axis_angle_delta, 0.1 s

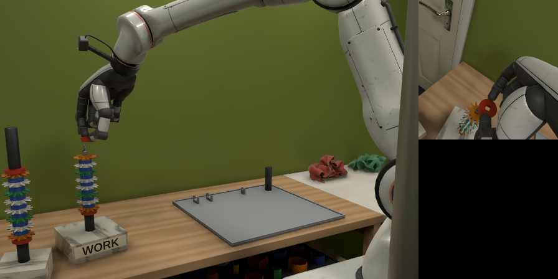R 605 428 265, -6 21 -98, 98 20 -1, 17, tips 25 40 155, 24 93 157, 9 63 94, -14 59 83, -31 58 75. Base. Camera -384 588 448, 89 -42 -19, -43 -90 -1

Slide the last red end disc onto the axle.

position: -0.2 1.0 -0.2; rotation: 0.35 -0.01 0.94 0.7; gripper: 0.2; thumb: 0.1 0.5 -0.2; index: 0.1 -0.4 -0.2; middle: 0.0 0.0 0.0; ring: 0.0 0.0 0.0; little: 0.0 0.0 0.0
base: 0.0 0.0 0.0
